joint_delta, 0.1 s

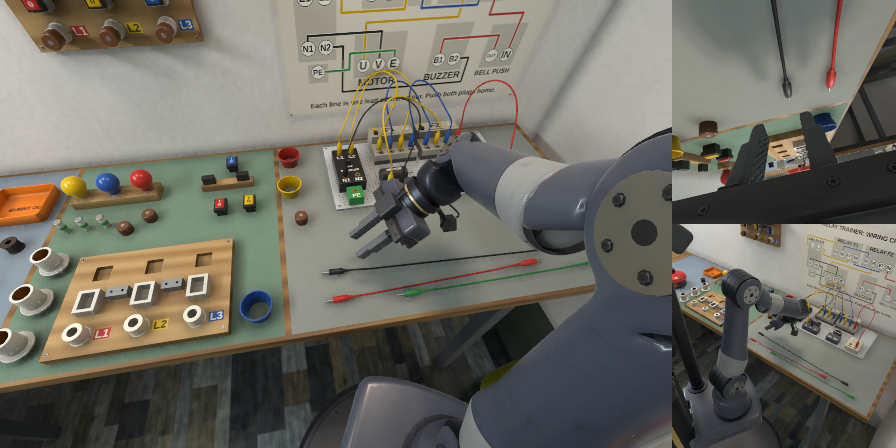R joints -18 20 100 43 78 58, 328 246 78, -38 58 -73, -83 -55 -1, 34. Torso joints 327. Base. Head 20 52. Camera 11 179 545, 58 21 -79, 34 -94 0

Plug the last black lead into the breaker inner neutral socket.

R521499552563476471500 B500500500
